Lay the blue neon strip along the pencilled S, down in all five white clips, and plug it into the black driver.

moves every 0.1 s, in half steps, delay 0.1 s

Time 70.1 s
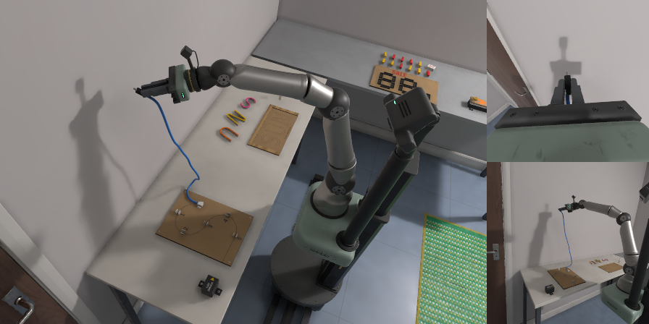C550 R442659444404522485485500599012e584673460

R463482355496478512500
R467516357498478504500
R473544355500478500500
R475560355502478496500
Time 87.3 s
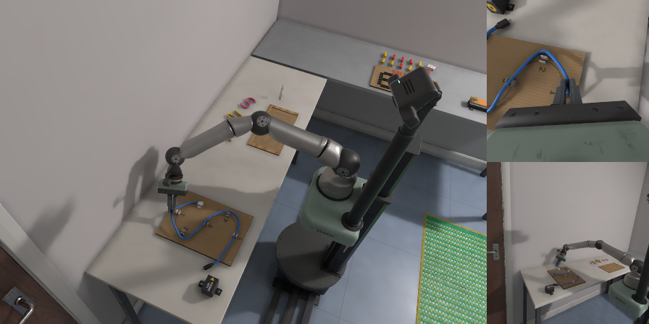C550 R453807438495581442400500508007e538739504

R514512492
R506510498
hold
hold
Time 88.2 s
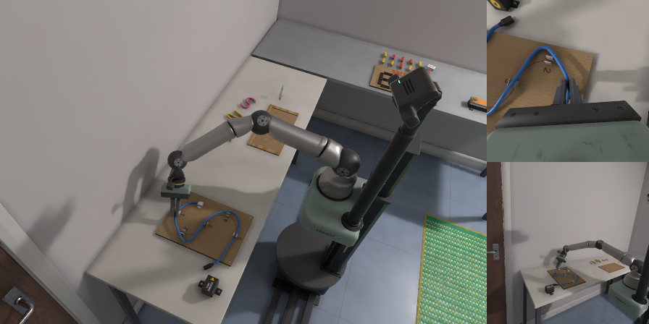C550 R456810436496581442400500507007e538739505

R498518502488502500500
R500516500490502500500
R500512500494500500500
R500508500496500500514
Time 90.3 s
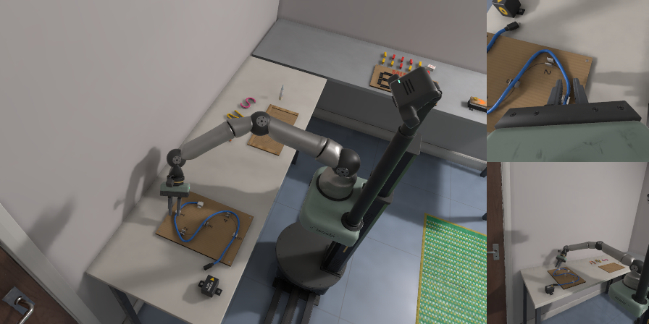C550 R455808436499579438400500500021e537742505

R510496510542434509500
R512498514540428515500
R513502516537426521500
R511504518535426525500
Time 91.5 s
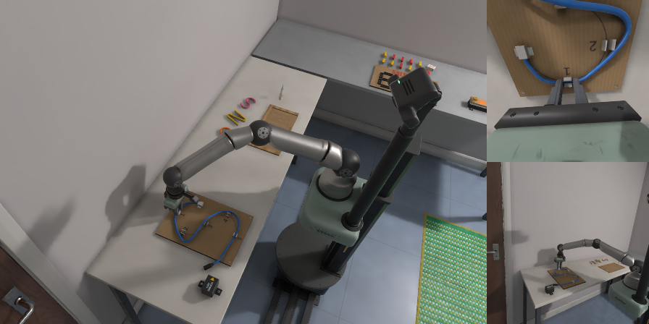C550 R458813444500600500461500408021e536734485

hold
R500502500
R500496500
R500486496502500502497
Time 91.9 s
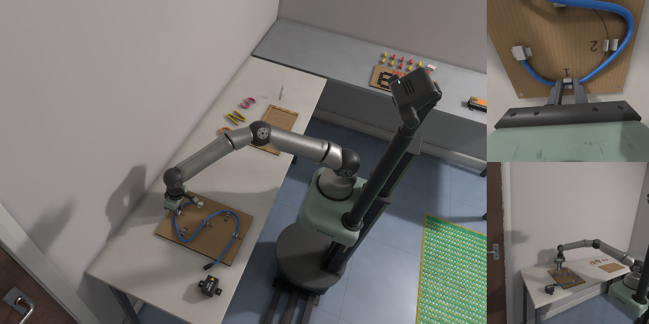C550 R458815444500600500461500408021e535735485

R497476480504500514500
R497472458511500526500
R505468422515500540500
R514466383518500551500
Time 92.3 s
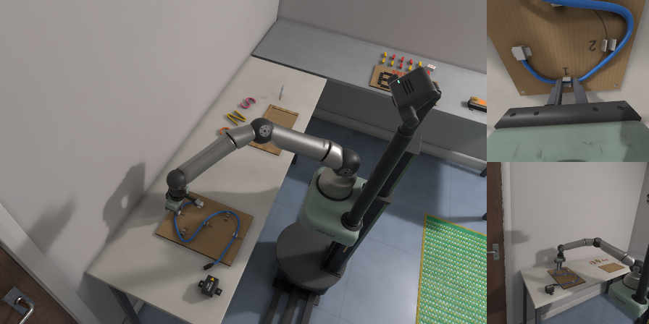C550 R458813443491599507460502408022e537729484

R502500496500500500500 B500500500
R502500498492500488500 B500500500
hold
R500500490492500496506
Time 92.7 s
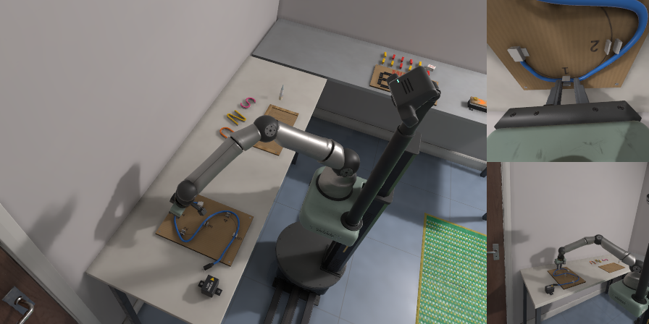C550 R458813444478596519458509409019e540723480

hold
hold
R498494500496500502496
R500484498496500502495
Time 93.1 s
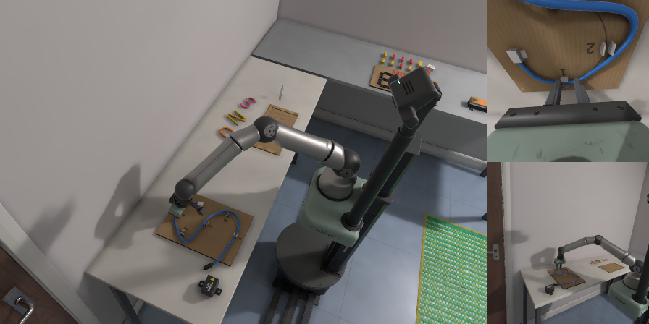C550 R458813442479596516459507409025e539724480

R503478484498500506500
R507476466503498514500
R514480439507494522500
R517488415509492530497
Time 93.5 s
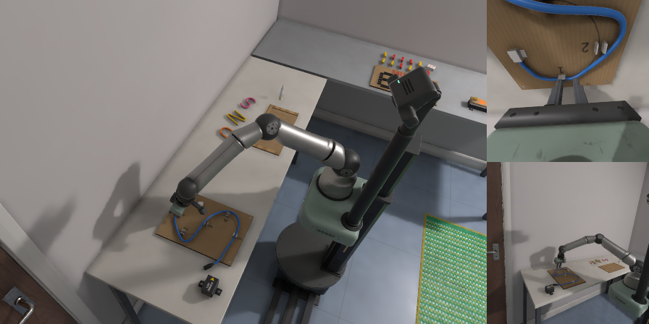C550 R458809439474595516459504409020e542719479

R518498405509492532500e519476431
R520500405509492534500e517486427
R517504423507494528500e516492433
R512508444503496520500
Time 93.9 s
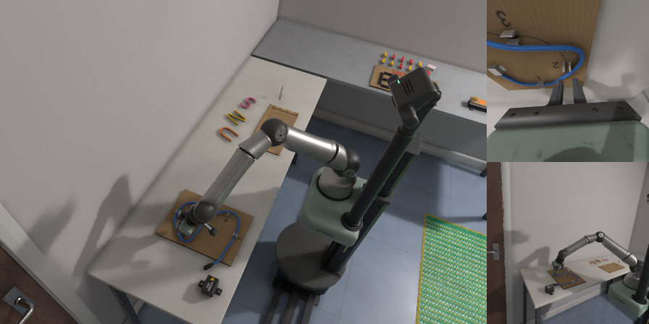C550 R462807419451585520464501407017e546714465

R505508470500498512500
R502508488498500506500
R500506498
hold
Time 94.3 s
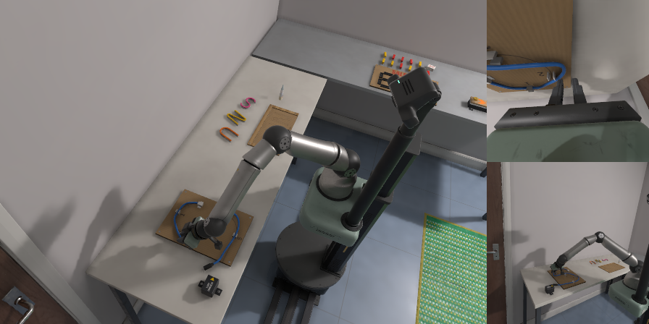C550 R464809411442579520466498406017e547714458

hold
hold
R500506500502502504500
R502512500502504506500
R502520500502506508500
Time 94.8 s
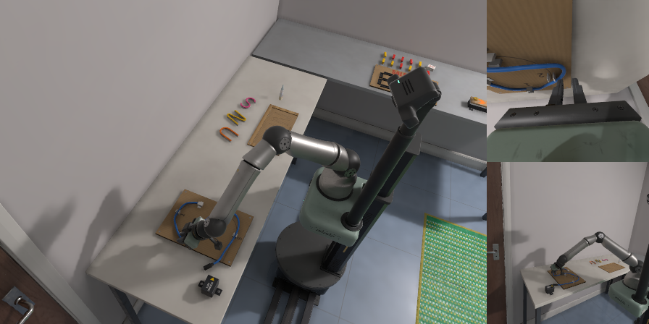C550 R464810411441578520465498406017e547714457

R500524502504508510497
R502520500504506506500
R502510500502504504485
hold
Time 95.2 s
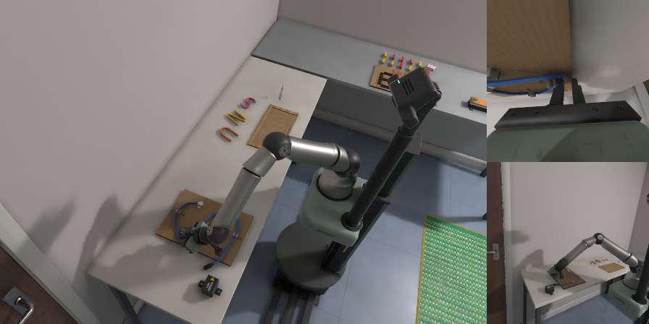C550 R464813411438574525461498408014e547716453

hold
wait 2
R500502498
R500494500498498498500
R502480502498494496500
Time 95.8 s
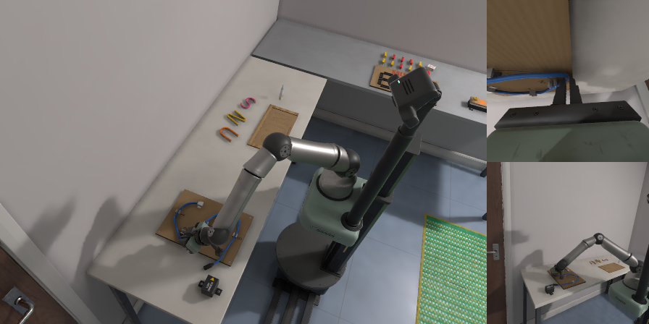C550 R464813412437573526460498408007e547716452

R506472508498488494500
R513476516498478492500
R510488512498482492500
hold
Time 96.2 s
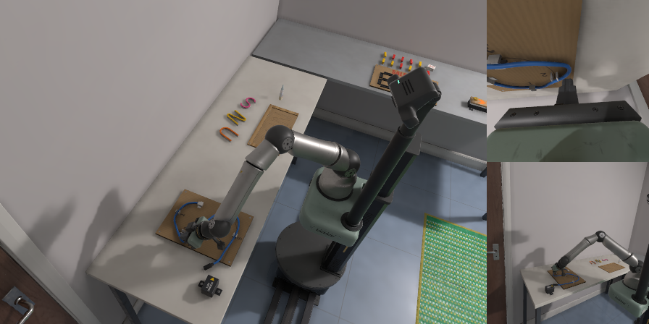C550 R466809413438576519469498405000e549710458

hold
hold
R498500500500506500510
R494502498500514498522
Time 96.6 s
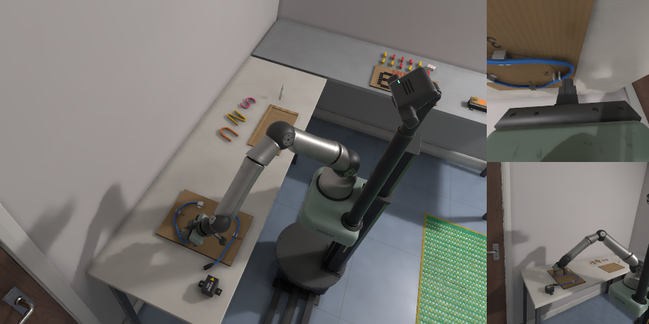C550 R466808414439577517472498404000e550709459

R492502494500526496500
R490502492500532496506
R490502494502528498500
R492502498502518498500
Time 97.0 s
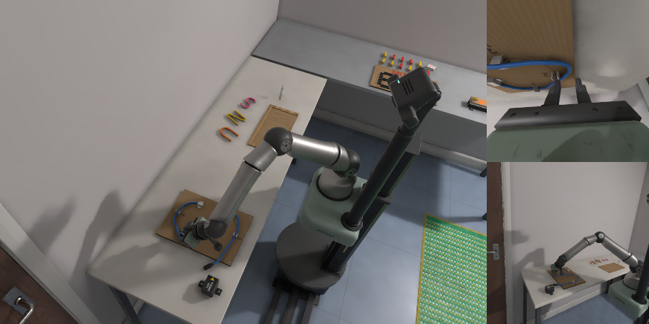C550 R465809413445579527455499410028e548714455

R498500500500510498500
hold
R500500500
hold
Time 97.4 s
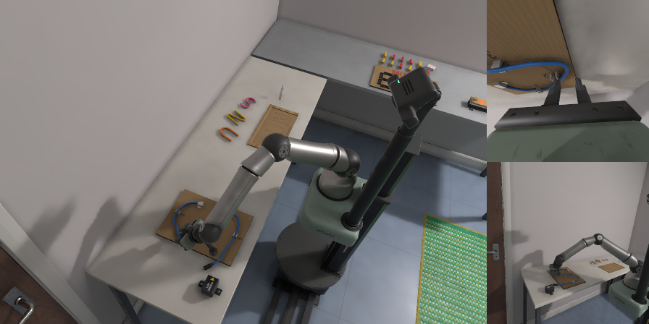C550 R464809413448579532447500415028e547717452

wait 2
R500506500502498502496
R500514500502498506489
R502522498504498508500
R502526498504498508497
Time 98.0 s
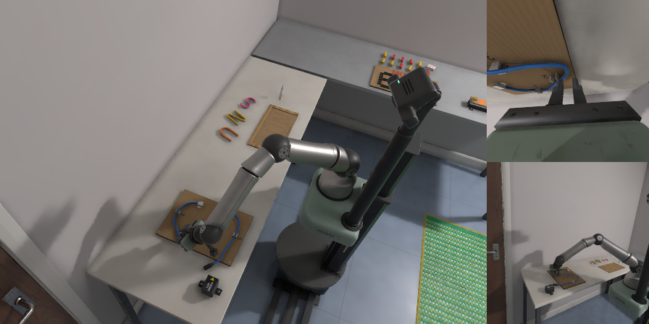C550 R464810413446578532448500415017e547718451

R502520498504500506500
R500510500502500502486
R500504500
R500500502
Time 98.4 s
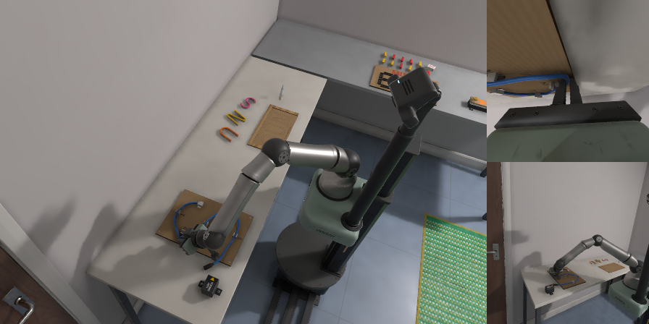C550 R464814412443575534449500414007e547720449

R500494502
R500486502500498500500
R504474504498492500500
R508468510498482496500
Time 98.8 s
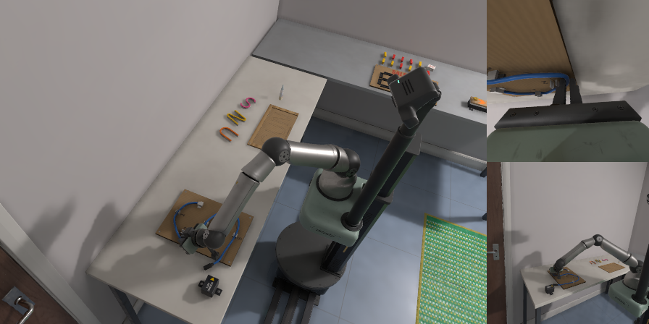C550 R464813413443575534449500414007e547719449

R517474517498466492500
R521486523496454488500
R521496523496454488500e511460572
R519506517498460490500
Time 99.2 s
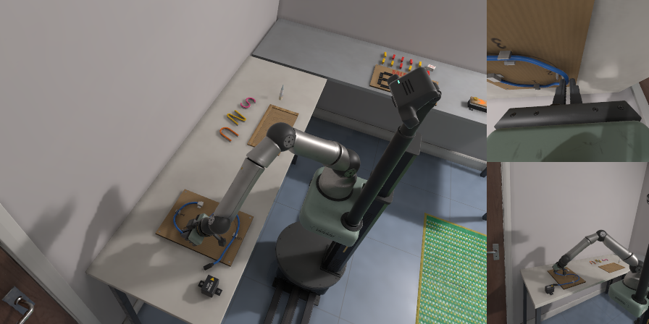C550 R467808416441578518471500404007e551708459

R512510510498474494500
R504508506500488496500
R500506502500496498500
hold
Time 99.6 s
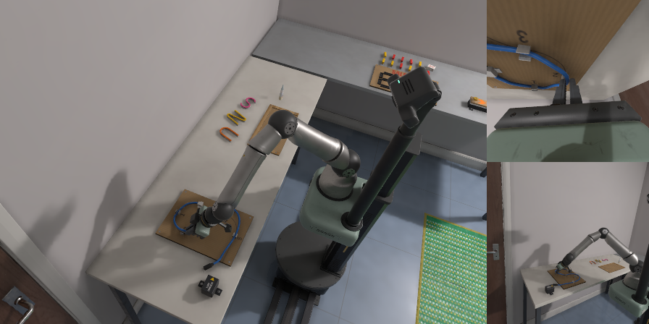C550 R470809419443582505491500400007e551705468

hold
R498504500500498500500
R498506498500496498500
R498512498500496492500
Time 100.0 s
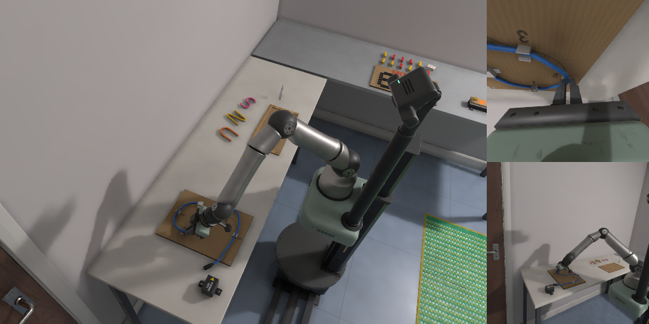C550 R470810419443582504493500400007e551705468

R498518498500496488500
R498520500500498488500
R498518500500498490500
R500514500500500494500
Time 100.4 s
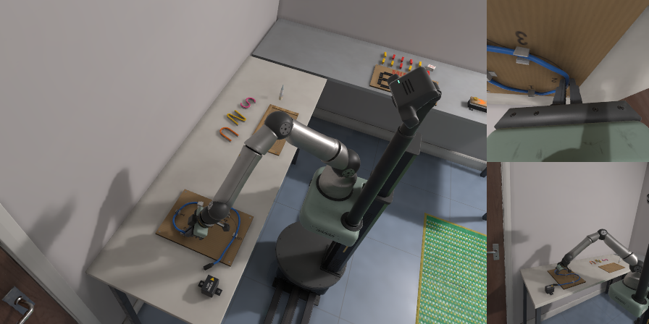C550 R469813418449586503495500400007e548708470

R498510500500500496514
hold
R498510506
hold
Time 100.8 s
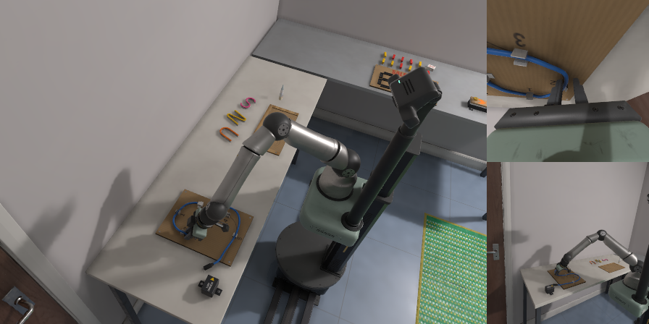C550 R469814418451587502496500400021e547710470

hold
R498504506
R500496504
R500486504
R502474504
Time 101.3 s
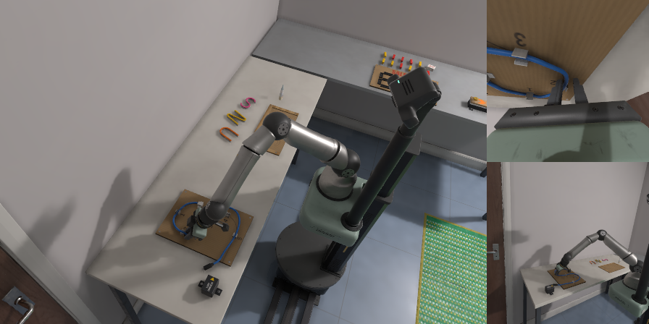C550 R469813418452587502496500400021e547710471

R502478500
R502486498
R500492500
hold
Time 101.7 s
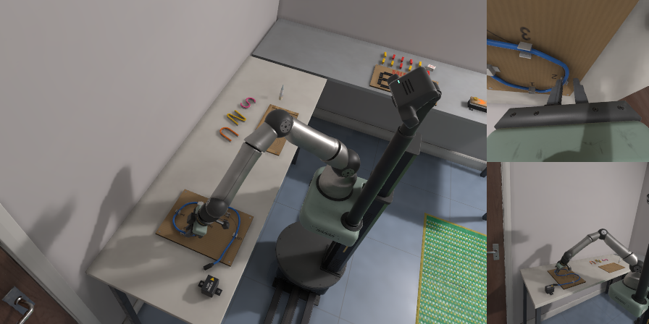C550 R470809418452587502495500400021e549707472

R500500500
hold
R500500500500502500500
R498500502500512498500
R498498502498524494500
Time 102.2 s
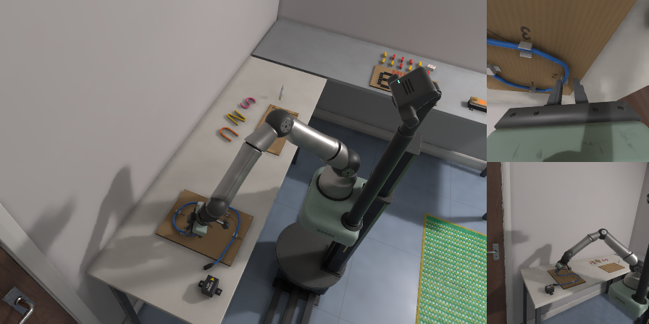C550 R470809418452588503494500400021e549707472

R494496506497542486500
R492494508495560482500
R492494508491570480500
R492494508489574480500
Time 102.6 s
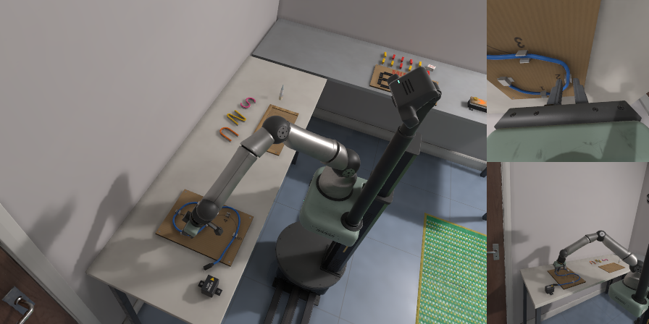C550 R469808419465592516458499409021e547711468

R492496508489576484500
R494500508487576486500
R498502508486576491500e482538495
R498504508486576493500
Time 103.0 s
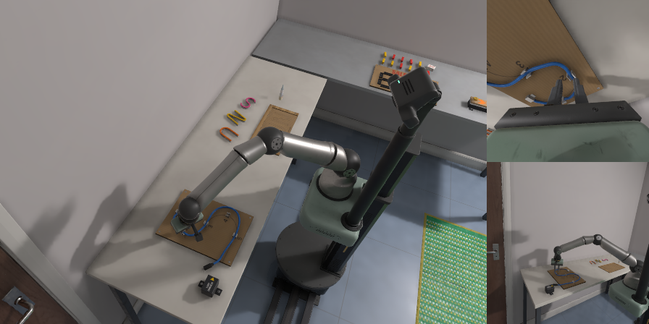C550 R467807421487597520415500447021e542720463

R498502504484576495500
R498502500484576497500
R496502498484576501500
R494504494484576503500
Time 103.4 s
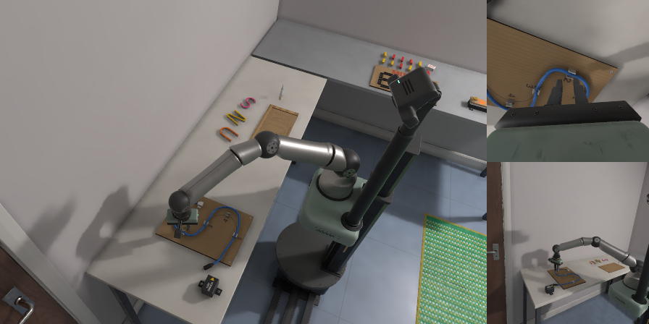C550 R467808422500599511400500503021e540726463

R494504494486568503500
R494510494488556504500
R496514496492534504500
R498516498
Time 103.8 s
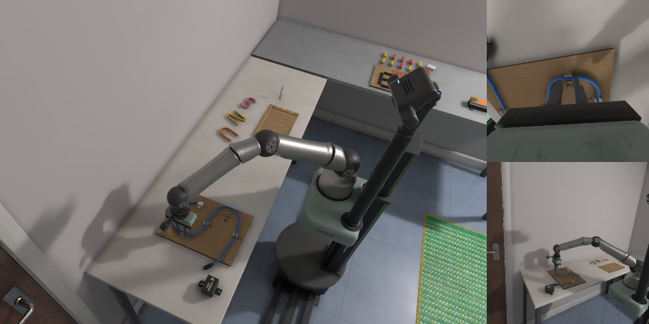C550 R466810421500600501412500548021e540726464

R498516498498492500500
R500514500500480500500
R500510502500472500500
R500506500500470500500
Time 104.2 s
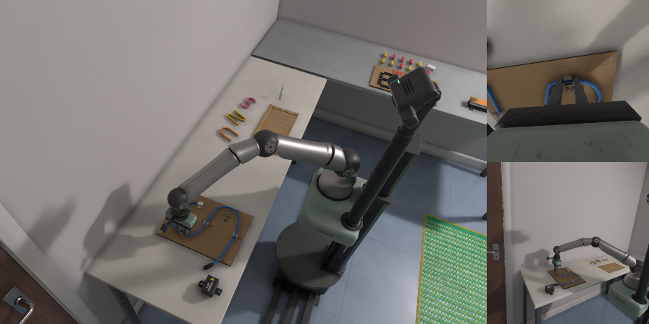C550 R465813421500600500409500542021e539727465

R500506500500476500500
R500508500500484500500
R500508500500490500500
R500506500
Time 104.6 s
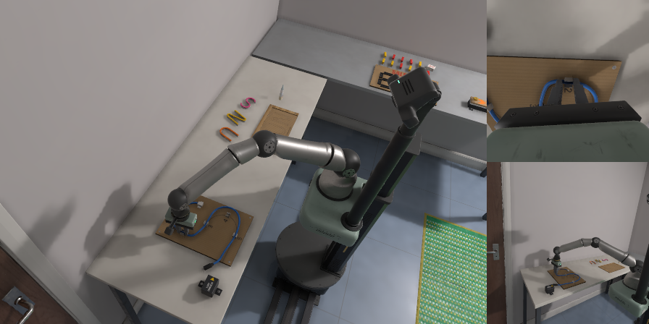C550 R465814420500600500404500526021e538728466

R500504500
hold
R500494500
R500484500
R504468502496500502500
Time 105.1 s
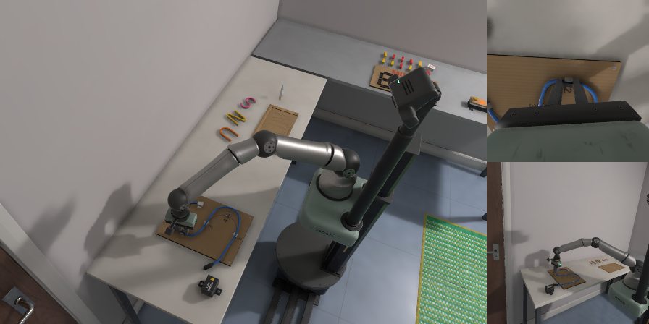C550 R465814420500600500403500525021e538728466

R510460504490502502500
R524466511478506505500e520448565
R541482518466508509503e532434601
R557492536456510514500
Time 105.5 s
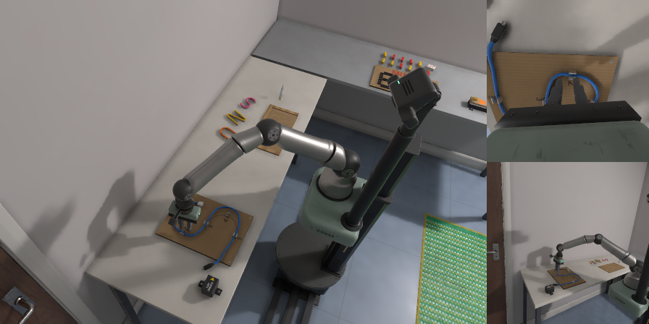C550 R469807422497599488404500528021e541720473

R570500545451512516500
R572504549449512516500
R566506546453510516500
R547508534464508513500
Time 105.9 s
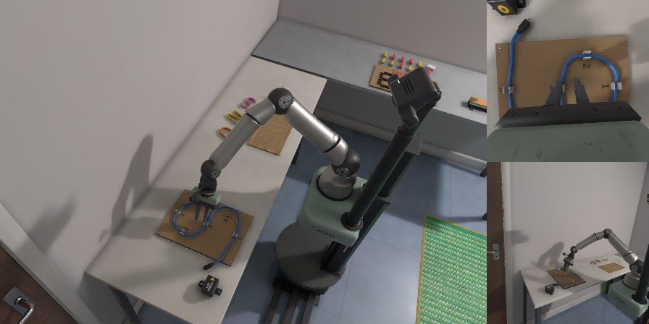C550 R484807432483588456407500536024e552708502

R531510521478506509500
R514512509490502502500
R504508504496500500500
hold
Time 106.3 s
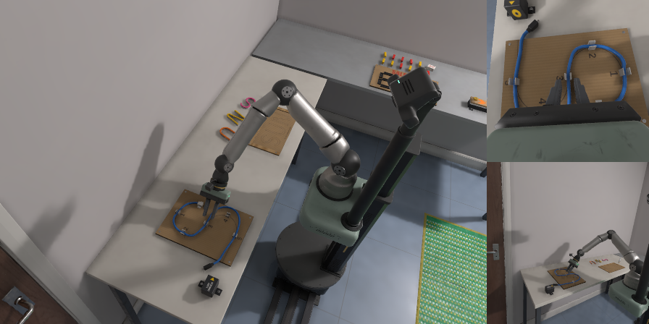C550 R489809436476580444408500540024e558710518

hold
hold
R500500498504490498500
R500498494510476496497
R500494490520456495500
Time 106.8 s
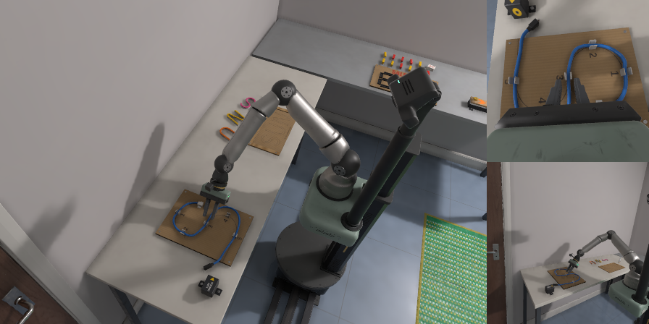C550 R489809436478580444407500537024e557711519

R500492488528440495500
R500492488532430499500
R502494488534426503500
R504498490532426507500
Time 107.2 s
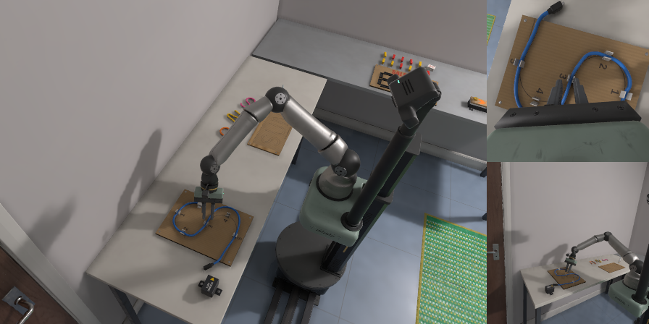C550 R489808433502590457400500495021e551716512

R502502492528426511500
R502504496527424515500
R500504496525424517500
R494506498521428519500
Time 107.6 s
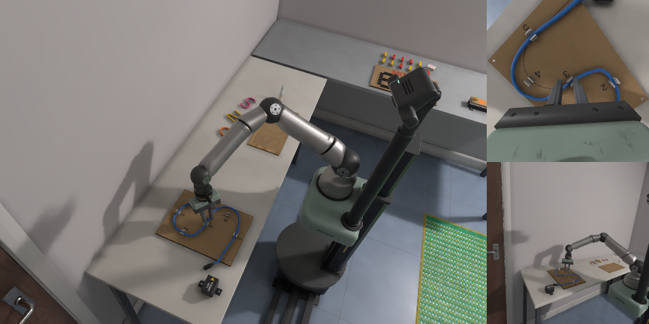C550 R490808432512598483419499441021e545718499

R488510502517434519500e495502482
R490514502511452516500
R492520500504470510500
R496524498502486506500
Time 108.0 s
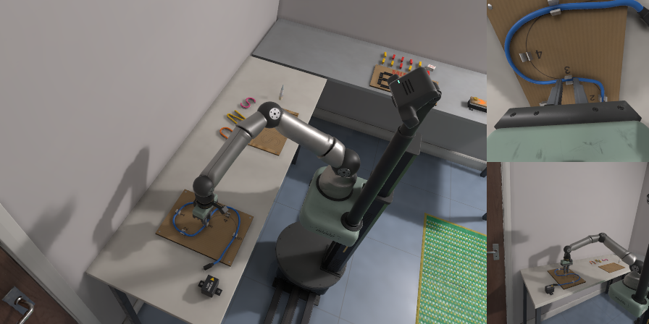C550 R488810432503600499455500410021e544718494

R500524500
R500518500
R500510500
R500504500
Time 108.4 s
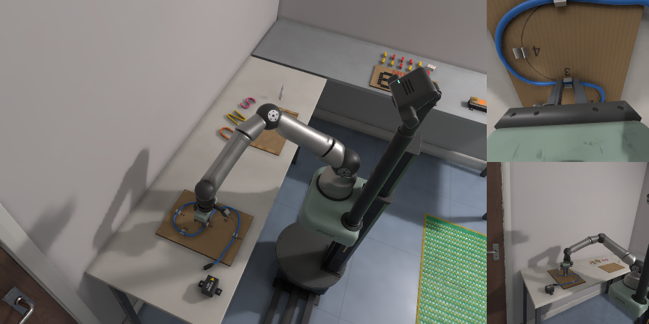C550 R487815432500600500461500408021e543720493

hold
R500496500
R500484500500500500500
R502466504500500502500
R506456510502498506500
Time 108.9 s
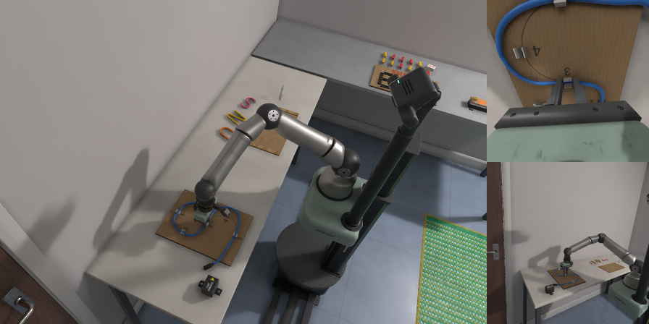C550 R487813432500600500461500408021e543719493

R517466527507496518500
R530480543511492530503
R548492554515490539500e568414511
R562502558516490543500
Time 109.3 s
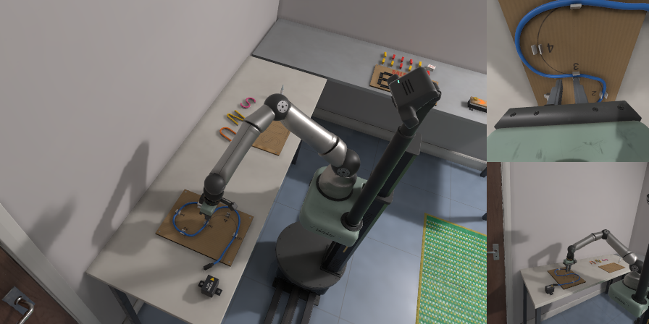C550 R492806439483598506465500406024e555702496

R568508557516490543500
R566510554514490542500e567432467
R551512538509492532500
R533512525505494520500
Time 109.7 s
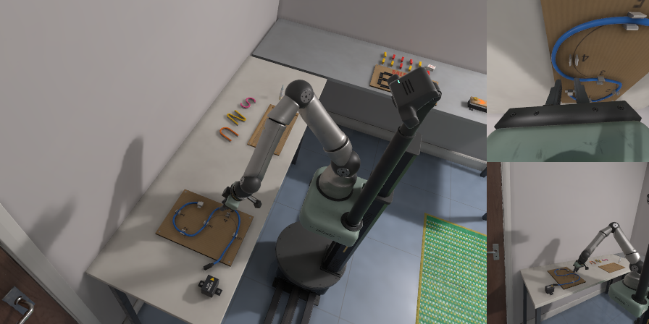C550 R505807449455588513472500404024e567689492

R512510512
R502508504
hold
hold
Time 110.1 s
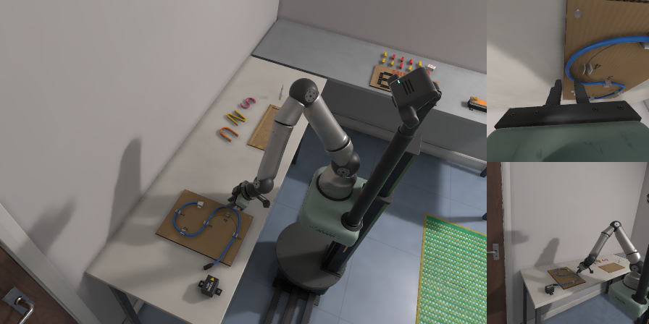C550 R509810453447583514475500403024e569688491

hold
hold
R500506500
R502514500500500500495
R500522500
